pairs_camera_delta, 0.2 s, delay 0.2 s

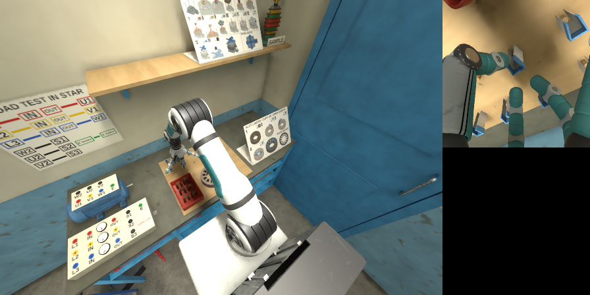R -264 93 986, 0 66 75, -55 -62 55, 35, tips 0 -26 146, 113 -36 129, 15 21 147, -15 20 146, -112 -36 130. Base. Camera 886, 0 -66 -75

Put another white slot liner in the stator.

position x=+1 y=+4 z=+4 rotation rx=+0.0 ry=-0.2 rz=-0.2 grip=-1 thumb thumb_x=+0 thumb_y=+2 thumb_z=+0 index index_x=+0 index_y=+0 index_z=+0 middle middle_x=-1 middle_y=-2 middle_z=+0 ring ring_x=+1 ring_y=-1 ring_z=+0 little little_x=+0 little_y=+0 little_z=+0 | base forward=+0 left=+0 turn_left=+0.0
